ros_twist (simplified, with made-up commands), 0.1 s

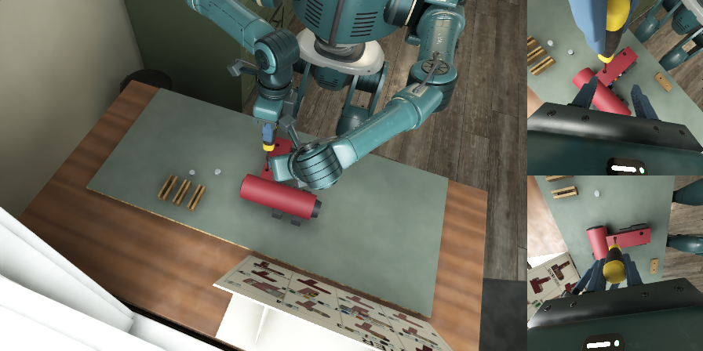R 489 -47 221, 0 -1 -100, -100 -7 0, 28. L 519 7 169, -49 -36 -79, -60 80 0, 60. Base. Camera 973 99 839, -51 -16 -85, -36 93 3

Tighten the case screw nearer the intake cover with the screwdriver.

right_twist: {linear: {x: -0.005, y: 0.004, z: 0.042}, angular: {x: 0.03, y: -0.02, z: 0.04}}
right_gripper: {position: 0.019}
left_twist: {linear: {x: 0.000, y: 0.000, z: 0.000}, angular: {x: 0.00, y: 0.00, z: 0.00}}
left_gripper: {position: 0.060}
cmd_vel: {linear: {x: 0.000, y: 0.000}, angular: {z: 0.00}}
